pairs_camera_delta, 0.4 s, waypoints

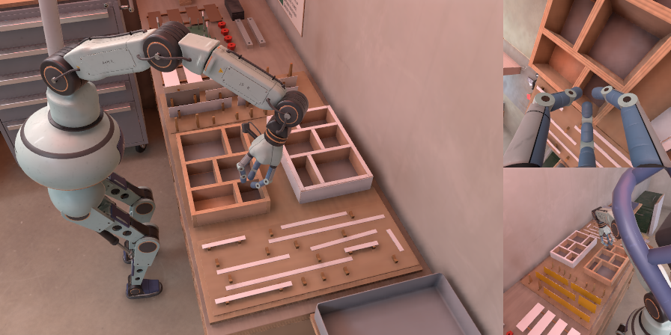R -4 32 1323, -41 71 57, 87 12 47, 18, tips 0 -17 147, 14 9 147, -14 8 146. Base. Camera 1079, 0 -70 -72

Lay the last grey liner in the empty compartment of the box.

position x=-64 y=-94 z=+70 rotation rx=+5.2 ry=-10.4 rz=-23.6 grip=+1 thumb thumb_x=+0 thumb_y=+0 thumb_z=+0 index index_x=+0 index_y=+0 index_z=+0 middle middle_x=+0 middle_y=+0 middle_z=+0 | base forward=+0 left=+0 turn_left=+0.0
